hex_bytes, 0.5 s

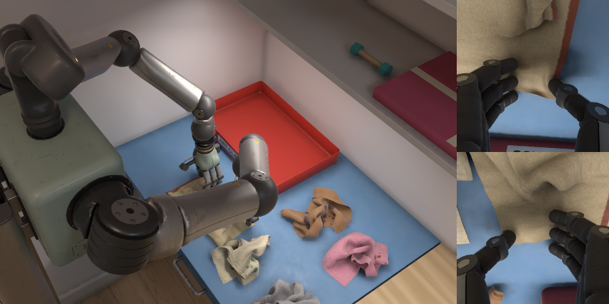R 52 1331 986, -1 100 1, -59 -1 81, 40, tips 0 -30 145, 23 27 147, 0 28 147, -23 27 147. L -67 1331 1138, 1 100 -1, -57 1 82, 36, tips 0 28 145, 23 -26 146, 0 -26 147, -23 -25 147. Base. Camera 1349, 0 73 69, 100 -1 0

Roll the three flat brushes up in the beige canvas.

7FB829802800800800CCF8008277FE8007AF8008007B17FF8007A68008057D57F4800800800D578007D37FE800842802800850800800866800800800800
